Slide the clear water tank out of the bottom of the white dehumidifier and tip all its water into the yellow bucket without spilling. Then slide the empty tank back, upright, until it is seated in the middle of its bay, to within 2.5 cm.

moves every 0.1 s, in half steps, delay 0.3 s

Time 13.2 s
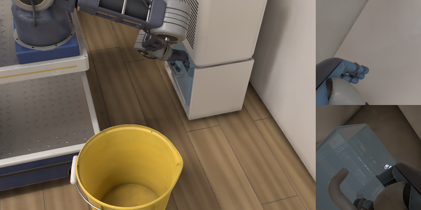C545 R530752546522597506593477527000t513531604i517541604m505542604r489542603e513654480 L526594554577511437438491422080t513510603i518411604m503411605r489410602e420533542

R453466484506498480500e501496513
R440464478506496482500
R428462471504494491500
R424468467501492494500
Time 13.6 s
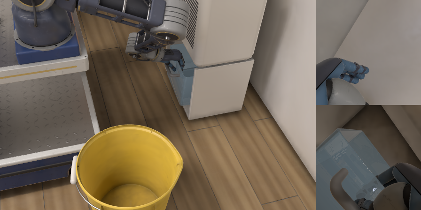C545 R524749544532594509590467527000t513529604i517541604m505541604r490540603e513654482 L526594554577511437438491422080t513510603i518411604m503411605r489410602e419533542

R425476466500490496500e495512491
R424482464500488496500
R424484460501488497500
R426486459502488496500
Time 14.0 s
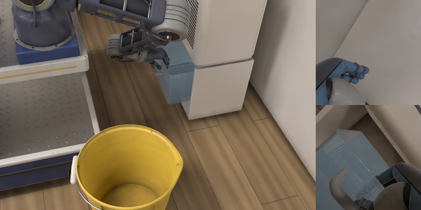C545 R509743538535593513587462531000t513529604i517540604m505541604r490540603e513653481 L526594554577511437438491422080t513510603i518411604m503411605r489410602e419533542

R430488454501488494500
R438490449501488494500e490528483
R448492443502488496500t504532483i499485491m499495497e488526470
R463492443501490497500e494512475
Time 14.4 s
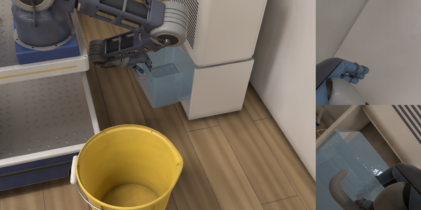C545 R493740529534593516584463539000t513529604i517540604m505541604r490540603e512656479 L526594554577511437438491422080t513510603i518411604m503411605r489410602e419533542

R479494450501492497500e496504486
R489496460502494496500e497504488
R494494471
R495494484i499485492m500496498
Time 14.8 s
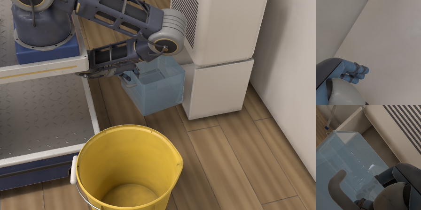C545 R483739517532593518581463546000t512528604i517540604m504541604r490540603e511659475 L526594554577511437438491422080t513510603i518411604m503411605r489410602e420533542

hold
R500496500501498494500
R500494500503498493500
hold
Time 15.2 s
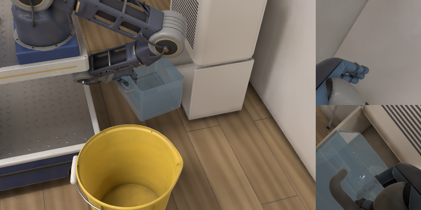C545 R482740512532593519580463547000t512528604i517540604m504541604r490540602e511659472 L526594554577511437438491422080t513510603i518411604m503411605r489410602e419533542

hold
hold
hold
R500496500
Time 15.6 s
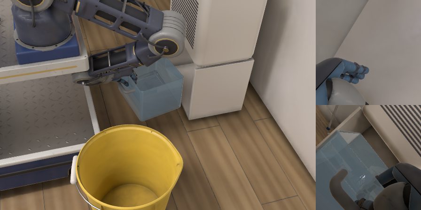C545 R482740512533592520579462548000t512528604i517540604m504541604r490540602e511659473 L526594554577511437438491422080t513510603i518411604m503411605r489410602e419533542

R501496502501500494500
hold
R498494501
hold
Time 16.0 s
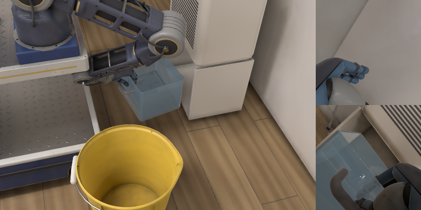C545 R482740512532592520579462548000t513528605i517540604m504540604r490540602e511659473 L526594554577511437438491422080t513510603i518411604m503411605r489410602e419533542

hold
R503492489
R504488476502498496500
R509486461502494496500
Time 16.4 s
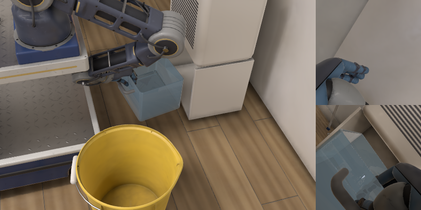C545 R482740512533592520579461548000t513528605i517540604m504540604r490539602e511660473 L526594554577511437438491422080t513510603i518411604m503411605r489410602e419533542

R515482451501492497500t502533483m500498499e510468459
R521478438501492497500e508460425
R524472429502490496500e507448409
R532464422502488496500e510430428
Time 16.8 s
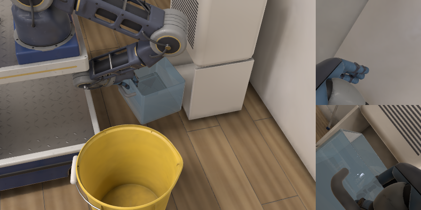C545 R484739506532592521577462550000t513528605i517540604m504540604r490539602e512657471 L526594554577511437438491422080t513510603i518411604m503411605r489410602e419533542

R540456419501488497500e511414453
R545450423502488496500
R545444428502488496500
R548436433502490496500
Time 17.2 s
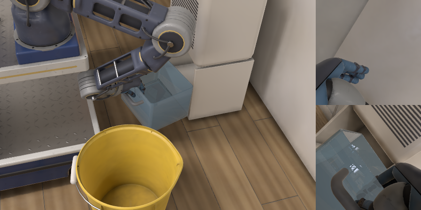C545 R490733491530593523573462557000t513528605i517540604m503541604r490540602e514645455 L526594554577511437438491422080t513510603i518411604m503411605r489410602e419533542

R547430436501492494500
R546426441501492494500
R541422444502494496500
R538420446
